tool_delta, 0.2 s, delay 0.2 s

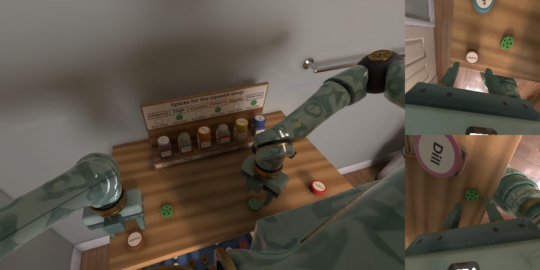R 149 544 312, 0 100 0, 72 0 -69, 52. L -195 508 207, 0 100 -1, 97 1 26, 58. Base. Camera 609, -2 69 72, 100 2 0

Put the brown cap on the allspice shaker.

R499501525500500500500 L500500546500500477500
